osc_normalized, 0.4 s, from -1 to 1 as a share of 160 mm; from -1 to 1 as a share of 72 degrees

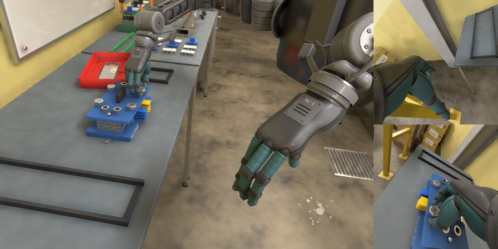R 446 -368 87, -2 1 -100, 82 57 -1, 34, tips 15 22 124, 24 71 125, 6 71 125, -10 40 66. L 496 235 229, 0 0 -100, -100 0 0, 96, tips 15 12 123, 21 -106 124, 4 -106 125, -12 -107 122. Base. Camera 792 433 533, -46 -69 -56, -85 53 5

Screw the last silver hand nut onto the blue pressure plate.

[0.001, -0.001, -0.001, 0.005, -0.007, 0.514, 0.28, 0.000, 0.000, 0.000, 0.000, 0.000, 0.000, 0.000, 0.000, 0.000, 0.000, 0.000, 0.000, 0.000, 0.000, 0.000, 0.000, 0.000, 0.000, -1.00, 0.000, 0.000, 0.000, 0.000, 0.000, 0.000, 0.000, 0.000, 0.000, 0.000, 0.000, 0.000, 0.000, 0.000, 0.000]
